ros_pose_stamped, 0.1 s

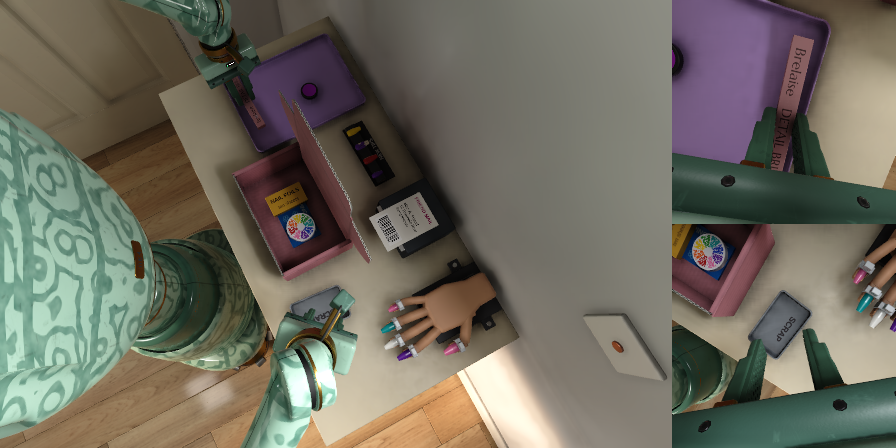R 407 -153 164, 16 29 -94, 86 -51 -1, 37. L 337 341 60, 9 -27 -96, -95 -30 0, 17. Base. Camera 430 -154 897, 4 21 -98, 98 -22 0
right_pose: {position: {x: 0.4069, y: -0.1531, z: 0.1640}, orientation: {x: -0.855, y: -0.490, z: -0.145, w: 0.086}}
right_gripper: {position: 0.0371}
left_pose: {position: {x: 0.3373, y: 0.3413, z: 0.0598}, orientation: {x: 0.798, y: -0.585, z: 0.116, w: 0.085}}
left_gripper: {position: 0.0173}
base: {forward: 0.0000, left: 0.0000, turn_left: 0.000}

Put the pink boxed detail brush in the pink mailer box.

right_pose: {position: {x: 0.4068, y: -0.1532, z: 0.1640}, orientation: {x: -0.855, y: -0.490, z: -0.145, w: 0.086}}
left_pose: {position: {x: 0.3183, y: 0.3180, z: 0.0988}, orientation: {x: 0.796, y: -0.588, z: 0.115, w: 0.087}}
left_gripper: {position: 0.0136}
base: {forward: 0.0000, left: 0.0002, turn_left: 0.000}
